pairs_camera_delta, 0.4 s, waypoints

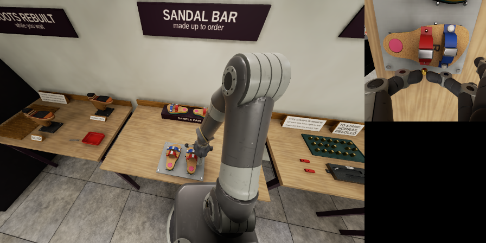R 118 242 833, 0 65 76, 17 -75 64, 6, tips 0 -17 159, 30 105 171, 0 12 161, -30 105 171. Base. Camera 1702, 0 -65 -76

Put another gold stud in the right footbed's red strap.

position x=+0 y=+2 z=+3 rotation rx=+0.1 ry=-0.2 rz=+0.2 grip=-6 thumb thumb_x=+0 thumb_y=+4 thumb_z=-2 index index_x=+0 index_y=+0 index_z=+0 middle middle_x=+0 middle_y=-4 middle_z=-3 ring ring_x=+0 ring_y=+1 ring_z=+0 | base forward=+0 left=+0 turn_left=+0.0
